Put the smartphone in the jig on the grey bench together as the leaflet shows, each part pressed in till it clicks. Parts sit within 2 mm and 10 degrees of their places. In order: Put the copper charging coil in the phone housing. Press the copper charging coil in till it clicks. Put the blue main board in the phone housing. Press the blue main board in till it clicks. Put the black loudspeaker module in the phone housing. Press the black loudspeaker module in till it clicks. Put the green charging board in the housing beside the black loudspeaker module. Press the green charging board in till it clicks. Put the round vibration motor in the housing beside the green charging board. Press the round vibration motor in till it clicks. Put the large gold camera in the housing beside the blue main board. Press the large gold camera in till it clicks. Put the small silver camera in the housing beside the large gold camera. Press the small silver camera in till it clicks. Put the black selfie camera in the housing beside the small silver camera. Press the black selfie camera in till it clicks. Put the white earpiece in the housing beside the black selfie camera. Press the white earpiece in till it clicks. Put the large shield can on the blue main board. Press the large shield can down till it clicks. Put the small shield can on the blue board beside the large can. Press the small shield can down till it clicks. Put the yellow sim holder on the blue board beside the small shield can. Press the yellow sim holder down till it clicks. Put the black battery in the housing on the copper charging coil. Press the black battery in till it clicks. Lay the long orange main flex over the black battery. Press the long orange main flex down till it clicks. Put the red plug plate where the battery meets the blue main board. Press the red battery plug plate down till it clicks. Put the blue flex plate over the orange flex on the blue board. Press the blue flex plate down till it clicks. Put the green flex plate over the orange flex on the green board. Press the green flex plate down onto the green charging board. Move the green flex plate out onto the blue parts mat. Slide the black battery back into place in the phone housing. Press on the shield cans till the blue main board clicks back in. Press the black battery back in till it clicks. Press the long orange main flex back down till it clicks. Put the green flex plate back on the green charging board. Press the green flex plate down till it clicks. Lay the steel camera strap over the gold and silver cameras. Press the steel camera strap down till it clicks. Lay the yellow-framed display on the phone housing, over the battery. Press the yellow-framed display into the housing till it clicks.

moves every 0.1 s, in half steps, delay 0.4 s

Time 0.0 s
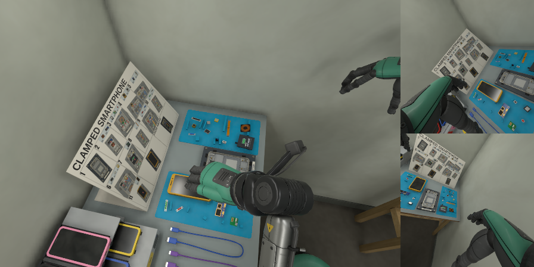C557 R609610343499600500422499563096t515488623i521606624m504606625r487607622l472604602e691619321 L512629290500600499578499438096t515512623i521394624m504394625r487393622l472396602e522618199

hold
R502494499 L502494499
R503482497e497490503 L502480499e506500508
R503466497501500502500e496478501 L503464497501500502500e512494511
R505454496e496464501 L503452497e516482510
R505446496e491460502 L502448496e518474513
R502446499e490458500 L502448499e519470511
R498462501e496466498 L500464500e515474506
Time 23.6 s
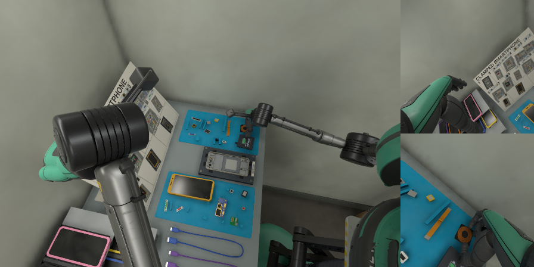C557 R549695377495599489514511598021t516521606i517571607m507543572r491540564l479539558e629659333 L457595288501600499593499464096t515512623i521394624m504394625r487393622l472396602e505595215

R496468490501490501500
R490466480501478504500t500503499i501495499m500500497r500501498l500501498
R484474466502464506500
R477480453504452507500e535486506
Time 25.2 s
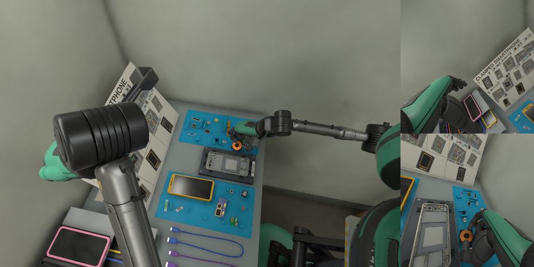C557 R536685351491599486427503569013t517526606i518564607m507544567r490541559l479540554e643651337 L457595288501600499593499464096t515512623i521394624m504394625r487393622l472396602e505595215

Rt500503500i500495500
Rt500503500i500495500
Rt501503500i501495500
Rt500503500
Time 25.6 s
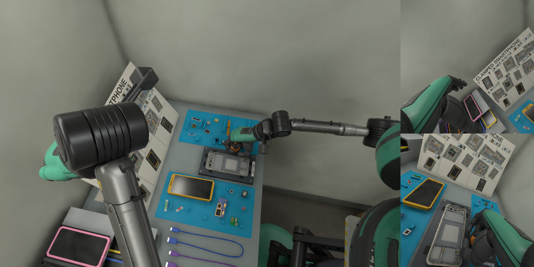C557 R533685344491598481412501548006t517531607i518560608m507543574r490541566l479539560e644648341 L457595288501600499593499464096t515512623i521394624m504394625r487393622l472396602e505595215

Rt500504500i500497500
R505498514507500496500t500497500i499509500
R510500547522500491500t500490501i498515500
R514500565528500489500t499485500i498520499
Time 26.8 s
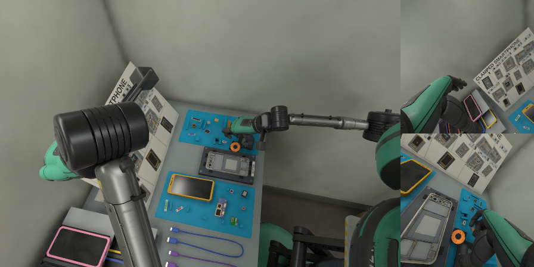C557 R536686357499600500412499548029t516517608i516577607m507543575r490541566l479539560e643645344 L457595288501600499593499464096t515512623i521394624m504394625r487393622l472396602e505595215

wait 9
R500502500504500496500
R500506497510500494500
R499512496516500491500
R498516494522500489500
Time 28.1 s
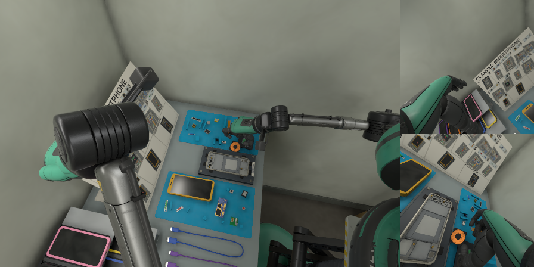C557 R536686357498600500412499548029t516517607i516578607m507543575r490541566l479539560e643645344 L457595288501600499593499464096t515512623i521394624m504394625r487393622l472396602e505595215

R498516494523502487500
R499516493523502487500
R498514494522502489500
R499512496520500490500
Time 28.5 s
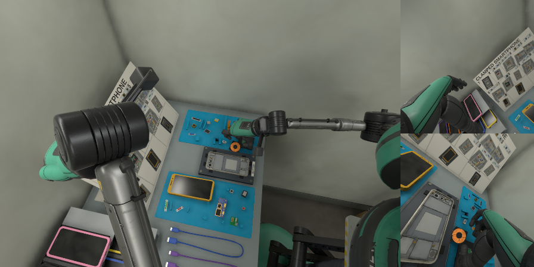C557 R536688357504600508412499548029t516517607i516578607m507543575r490541566l479539560e642645345 L457595288501600499593499464096t515512623i521394624m504394625r487393622l472396602e505595215

R499508496513500494500
R500506497507500496500
R501508499
R500512500t500503500i500497500
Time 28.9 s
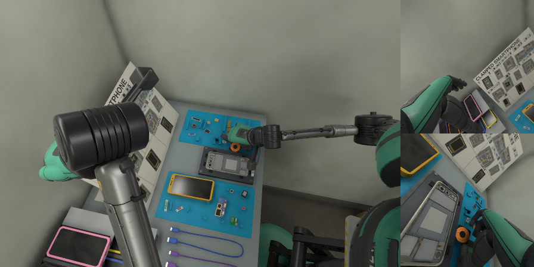C557 R536691356513596525413499549029t516517607i516578607m507543575r490541566l479539560e637648345 L457595288501600499593499464096t515512623i521394624m504394625r487393622l472396602e505595215

Rt500505500i500495501
hold
Rt501503500i501495500
Rt501502500i501495500
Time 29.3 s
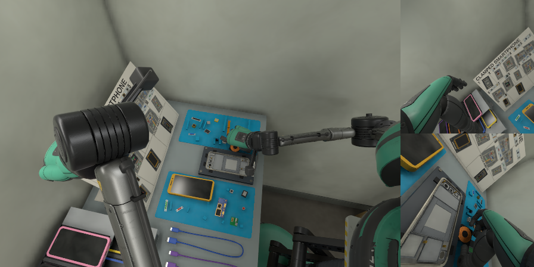C557 R536693356515594530413499549029t516517607i516578607m507543575r490541566l479539560e635649344 L457595288501600499593499464096t515512623i521394624m504394625r487393622l472396602e505595215

Rt501500500i500500499
Rt499499499i500498499m500500499r500500499l500500499
Rt499501499i500496498m500500497r500500497l500500497
Rt500503499i501495499
R501494501m500500497r500500497l501500497
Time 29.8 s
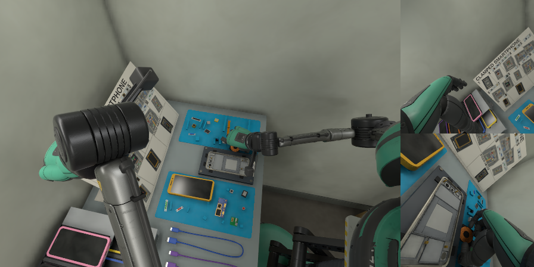C557 R535693356515594530413499549021t517522607i517572608m507543575r490541566l479539560e635650344 L457595288501600499593499464096t515512623i521394624m504394625r487393622l472396602e505595215

R501486501m500500497r500500497l501500497
R500478503i500496499m500500497
R499472499499500501500m500500497r500500497l500500498
R495468486491494505500t500503499i501495499m500500497r500500497l500501498
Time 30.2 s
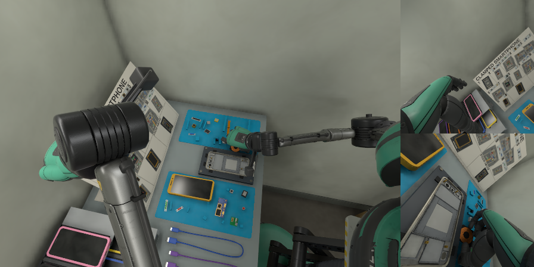C557 R536693356515594530413499549021t516521606i517570607m507543572r490541564l479539558e635650344 L457595288501600499593499464096t515512623i521394624m504394625r487393622l472396602e505595215

R492468470483486507500
R487476452469478514500m500500497r499501498
R483490438459472517500m500501498l500501499
R481508436458470516500
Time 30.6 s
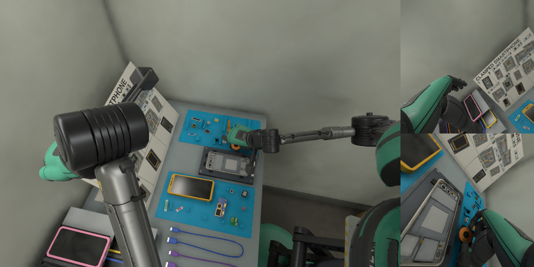C557 R536689356515595529413498549020t517522606i517571608m507544569r490540561l479539555e635649345 L457595288501600499593499464096t515512623i521394624m504394625r487393622l472396602e505595215

R484524445462474512500
R488526462473482508500
R493520480483490505500
R498512491
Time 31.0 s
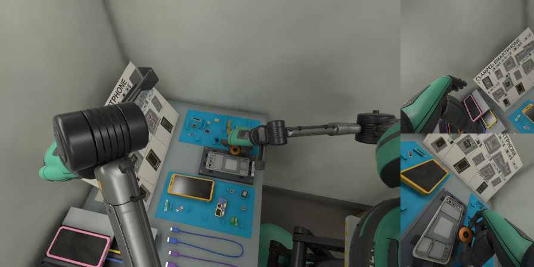C557 R533685346503599511407499536020t517522607i517570608m507544565r490541558l479541553e638647345 L457595288501600499593499464096t515512623i521394624m504394625r487393622l472396602e505595215

hold
hold
hold
hold
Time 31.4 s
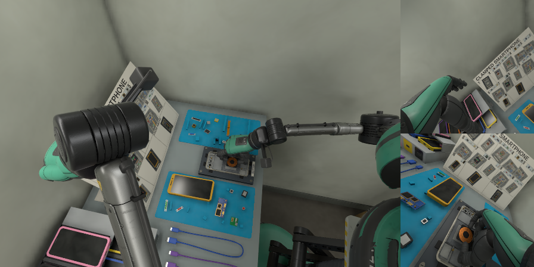C557 R530689337497600491403499523021t517522607i517570608m507544565r490541558l479541552e640647344 L457595288501600499593499464096t515512623i521394624m504394625r487393622l472396602e505595215

R500506500500498500500
R500510500500494500500
R500510500
R499508499r500501500
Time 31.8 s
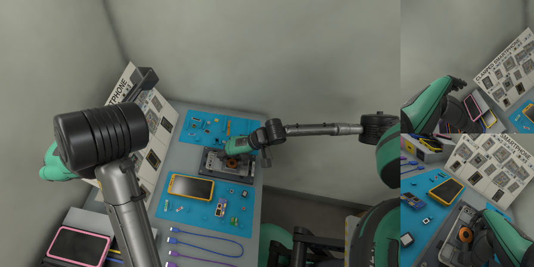C557 R530690337496599490403499522021t517522607i517570608m507544565r490541558l479541552e640647344 L457595288501600499593499464096t515512623i521394624m504394625r487393622l472396602e505595215

Rt500501499i500497498m500500502r500500501l500500501
Rt500499500i500501499m500500506r500498503l500500503
Rt499497500i499503499m500498508r500500505l500499503
Rt500497501m500499507r500499504l501498506
